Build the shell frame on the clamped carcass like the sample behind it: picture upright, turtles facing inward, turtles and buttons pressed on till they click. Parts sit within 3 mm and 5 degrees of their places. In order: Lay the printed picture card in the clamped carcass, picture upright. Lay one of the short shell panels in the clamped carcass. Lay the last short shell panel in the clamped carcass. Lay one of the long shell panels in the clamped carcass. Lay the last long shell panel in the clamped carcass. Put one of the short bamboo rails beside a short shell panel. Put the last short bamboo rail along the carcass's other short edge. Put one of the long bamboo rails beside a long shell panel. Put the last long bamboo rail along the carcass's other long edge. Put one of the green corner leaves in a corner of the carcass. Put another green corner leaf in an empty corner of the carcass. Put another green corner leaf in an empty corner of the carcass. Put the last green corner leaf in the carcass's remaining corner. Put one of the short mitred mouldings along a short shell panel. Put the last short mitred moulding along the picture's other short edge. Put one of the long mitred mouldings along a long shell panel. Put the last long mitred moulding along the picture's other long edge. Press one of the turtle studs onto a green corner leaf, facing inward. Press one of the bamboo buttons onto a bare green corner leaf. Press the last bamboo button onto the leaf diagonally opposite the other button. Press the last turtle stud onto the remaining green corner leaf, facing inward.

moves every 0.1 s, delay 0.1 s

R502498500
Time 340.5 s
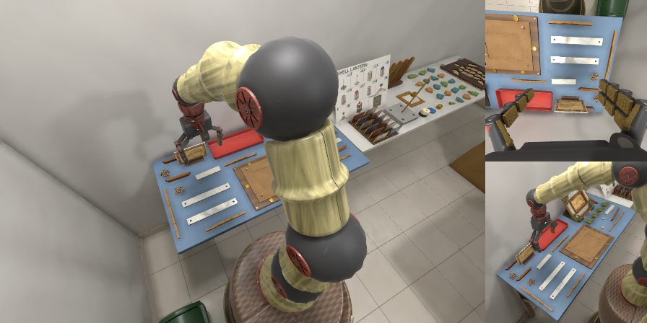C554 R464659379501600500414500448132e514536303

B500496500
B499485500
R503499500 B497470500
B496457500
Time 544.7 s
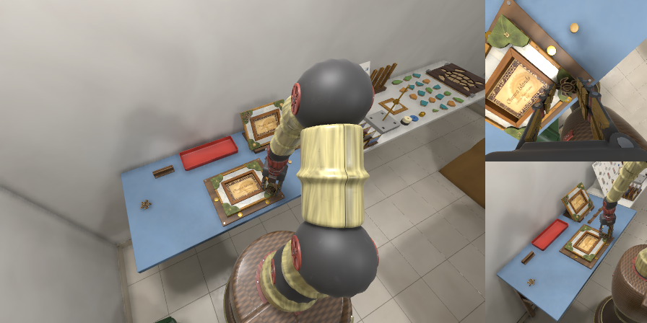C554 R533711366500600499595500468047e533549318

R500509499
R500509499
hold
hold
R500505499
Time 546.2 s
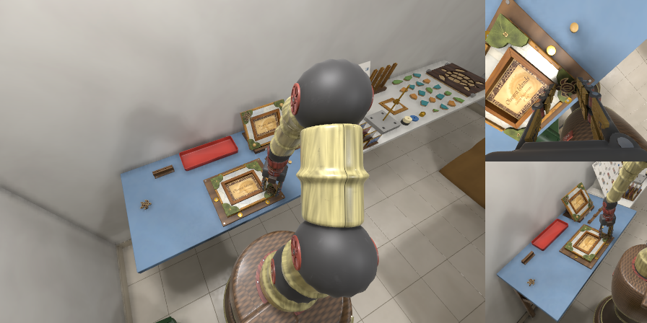C554 R533712366500600499595500468047e533550318

hold
hold
hold
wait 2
R500495499
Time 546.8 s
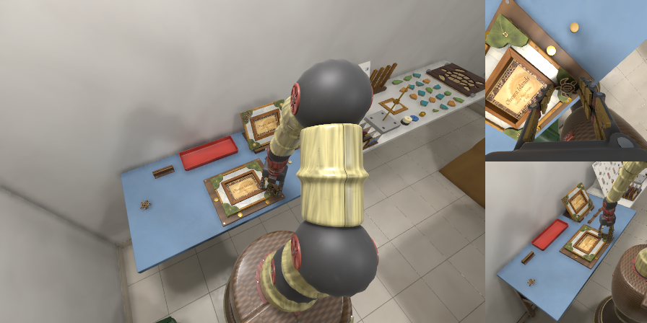C554 R533712366500600499595500468057e533550318

R501492500
R504488505500502500500
R508486512500504500476
R514487524500507500500
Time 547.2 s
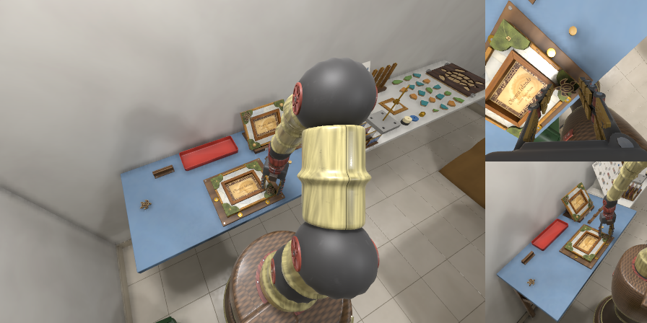C554 R534709368500600499594500466057e534548317

R520490534500509500500
R524495540500511500500
R524498541500512500500
R521503536500510499500
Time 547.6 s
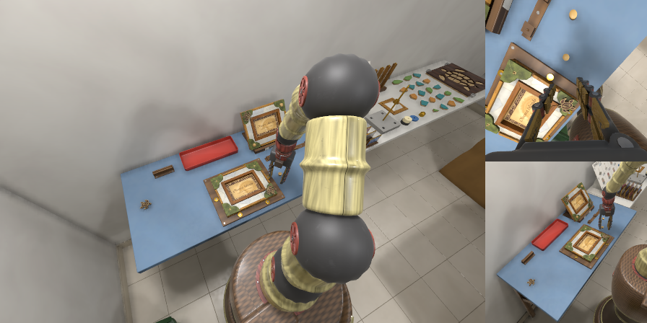C554 R542706382500600499588500453043e537550322

R517507529501508499500
R511512518501505499500
R505513508501503500500
R501512501
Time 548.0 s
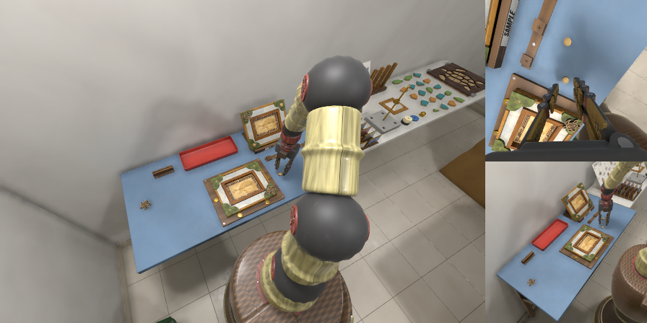C554 R548710393500600498583499445033e541556331

R500508499
hold
hold
hold
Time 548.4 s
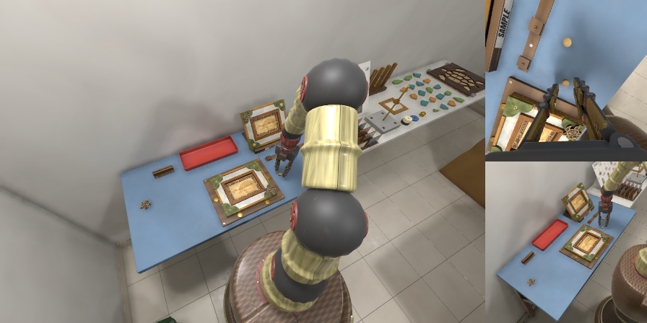C554 R549713393500600499583500444033e541558334

hold
hold
R499499498
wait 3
R500503499
R499508499
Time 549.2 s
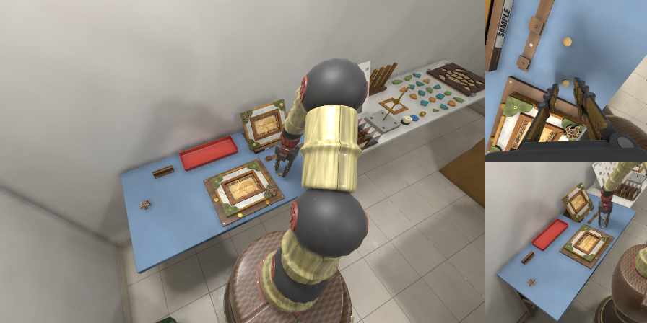C554 R548713393500600499583500444033e541558334

R499512499
R499512500
R500510499
R500507499
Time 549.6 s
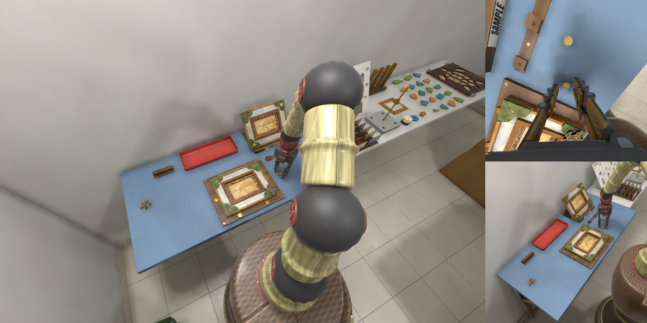C554 R548718393500600499583500444033e541561337

hold
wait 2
R500499498500500500467
hold
hold
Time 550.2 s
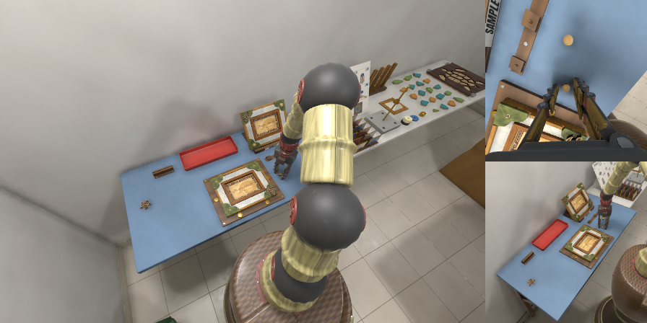C554 R548721393500600499583500444033e542562338

hold
hold
hold
hold
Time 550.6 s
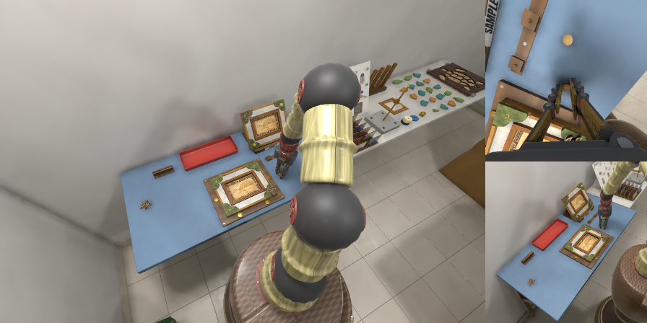C554 R548721393500600499583499444016e542563338

hold
hold
hold
hold
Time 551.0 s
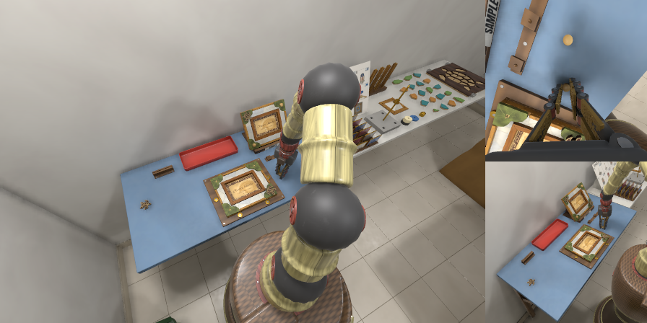C554 R548721393500600499583500444015e542563338

hold
R500493499
R498488499
R492480501
R483476503
R470473507
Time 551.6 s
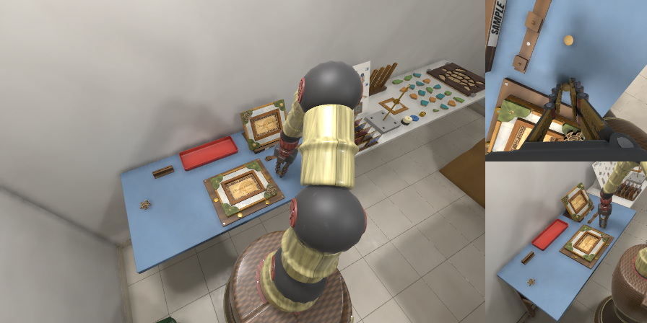C554 R547717393500600499583500444015e541560336

R459475509500500500500
R453480510
R452485511
R457493509
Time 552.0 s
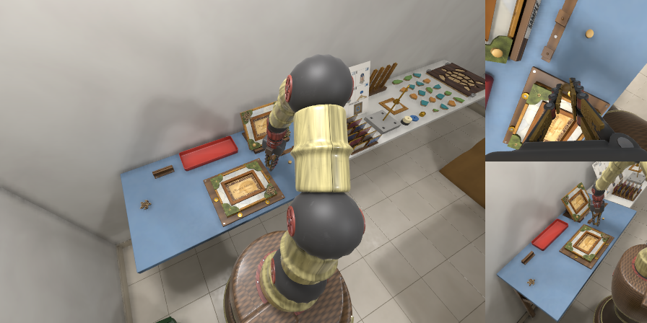C554 R532707397501600499583499444015e533556332

R465499507
R478504504
R489504502
R497504500
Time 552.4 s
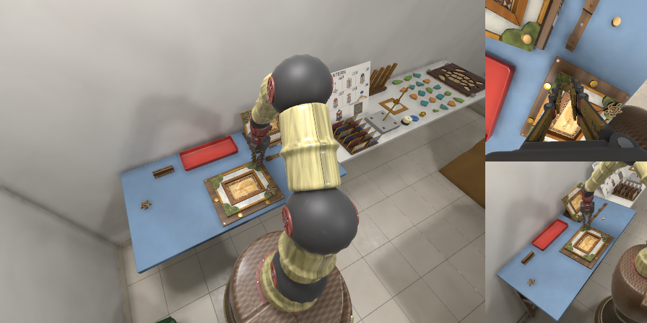C554 R518706401501600499583499444015e526557334

R499502499
R500501499
R500499499
hold
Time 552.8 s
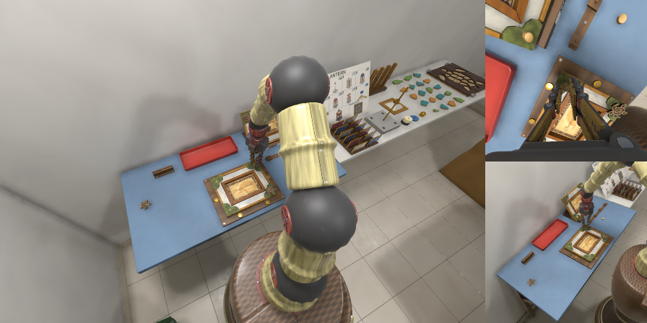C554 R517708401500600499583499444015e526558335

hold
hold
R499501498
R498504498
R498505498
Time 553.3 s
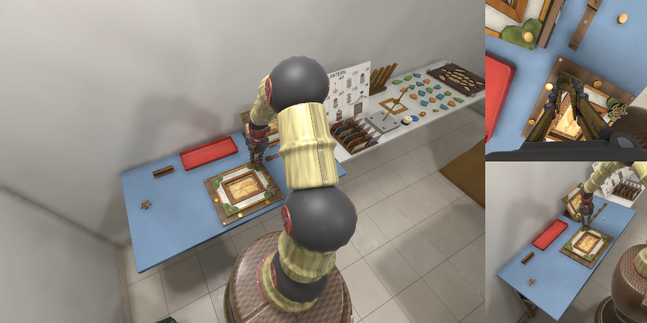C554 R517709401500600499583499444015e526558335

R499504499
R500503499
R500502499
R500503499
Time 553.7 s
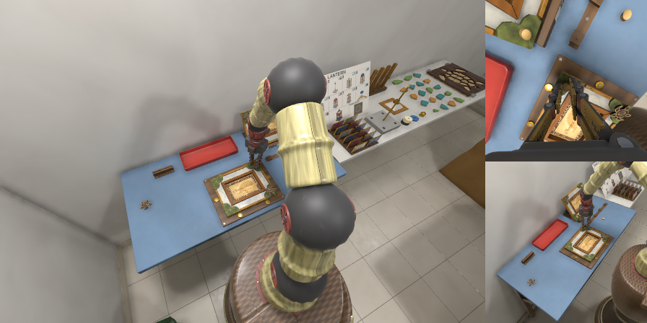C554 R516711401500600499583499444015e525559337

R500504499
R500505498
R500507498
R500508498
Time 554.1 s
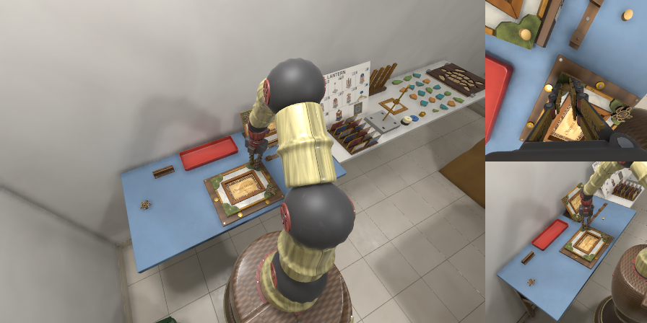C554 R516712402500600500583500444015e525560338

R500509498
hold
hold
R499505498
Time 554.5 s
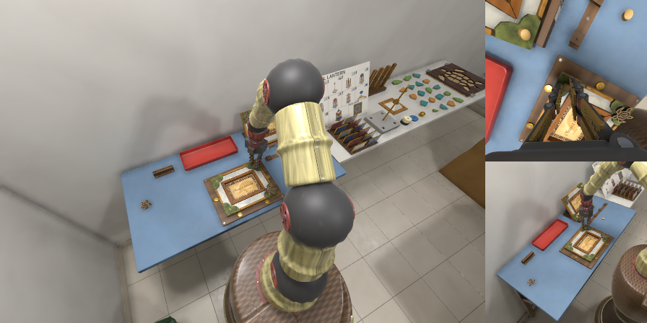C554 R516712402500600500583500444015e524560339

R499502498
R500499498
R500496498
hold
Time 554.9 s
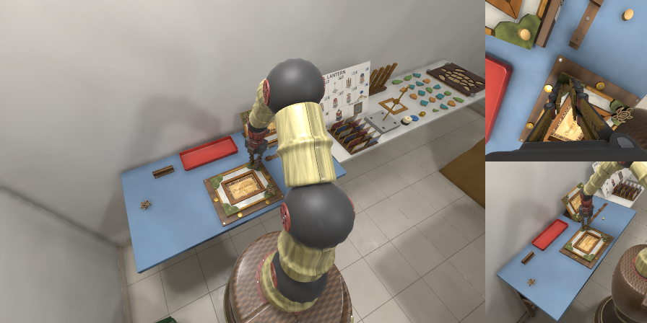C554 R516712401500600499583500444015e525560338

hold
R499497498
R499498498500500500510
hold
hold
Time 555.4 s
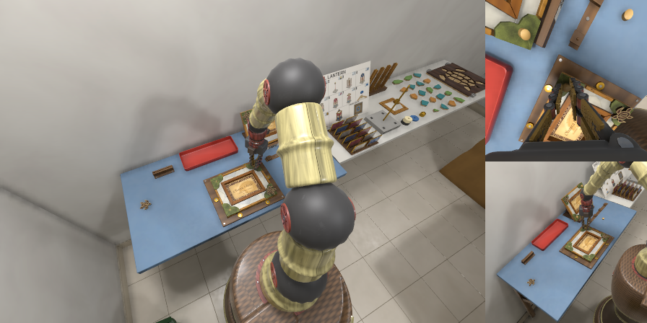C554 R516712401500600500583500444015e525560337

hold
hold
hold
hold
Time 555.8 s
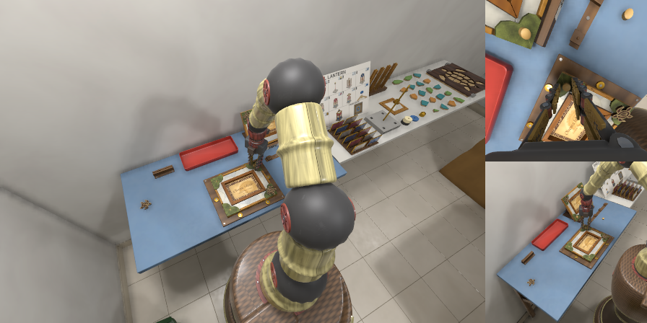C554 R516712401500600499583500444026e525560337

hold
hold
R501499499
hold
R501500499
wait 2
R501496499
R502492499
R509487501
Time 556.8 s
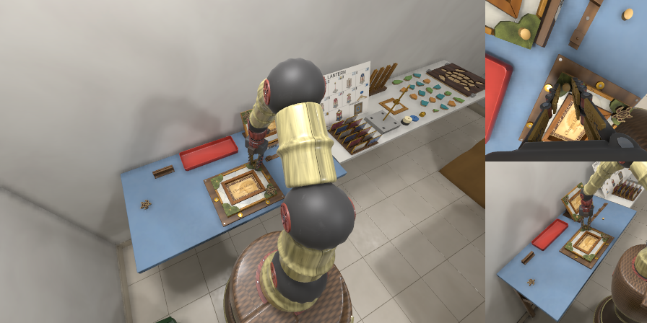C554 R516712401500600499583499444026e525560337

R518485503500500500507
R533486507
R546490510
R554494512
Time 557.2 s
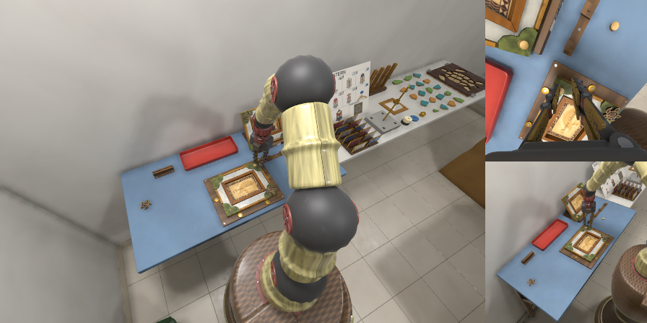C554 R524707403500600499583500444026e529557335

R557497512
R557498512
R555499512
R548503510
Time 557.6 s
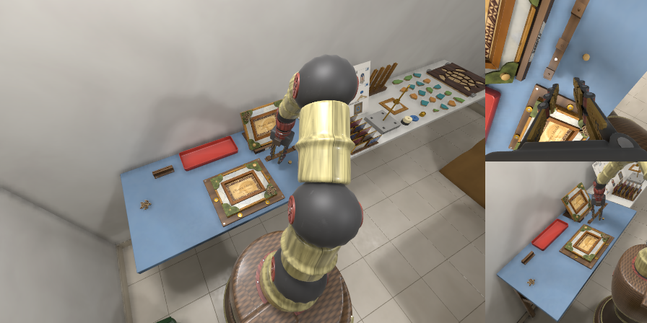C554 R546706408499600499583500444033e540559338

R538508508
R524513504
R512514501
R504512500
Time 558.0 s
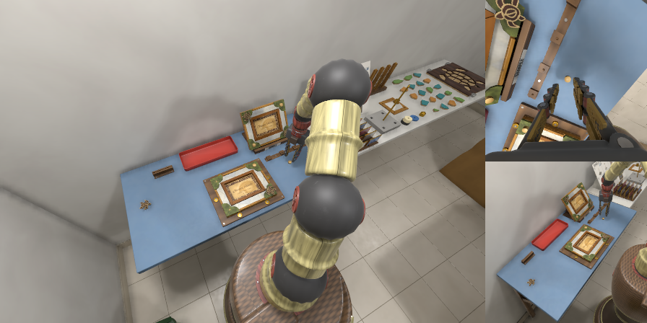C554 R562709411499600499583500444033e548563342

R500508499
hold
R499500499
hold
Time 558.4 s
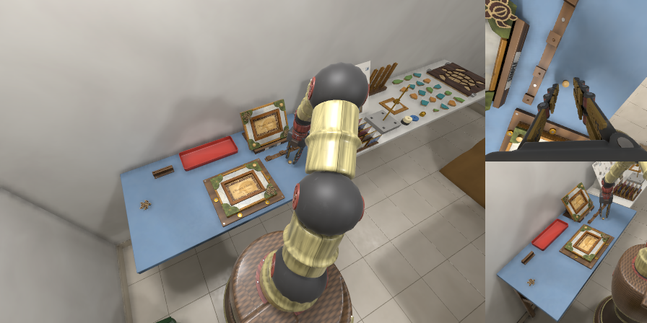C554 R564714412500600499583499444033e549566344

hold
R500498499
hold
R500497498
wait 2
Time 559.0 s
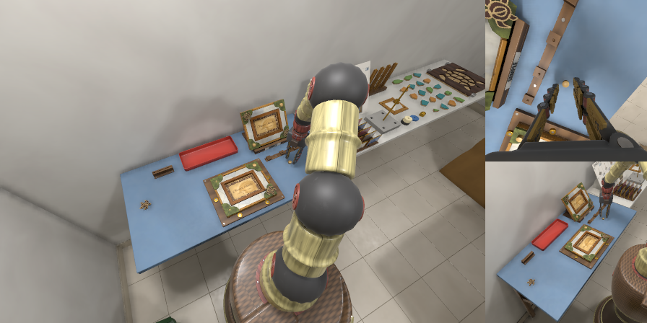C554 R564714412500600499583499444033e549566344

R499498499
hold
hold
R500503498
R500507498
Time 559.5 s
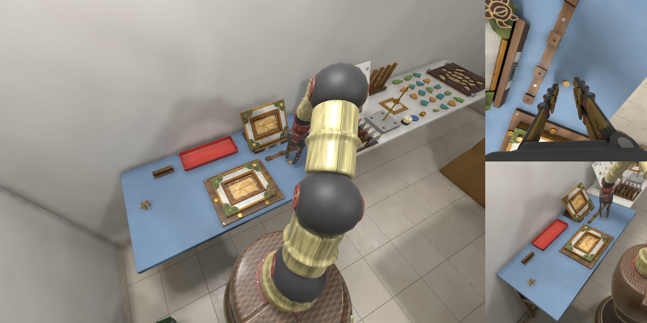C554 R563713412500600499583499444033e549566344

R500512498
R499513499
R499511498
R500506499
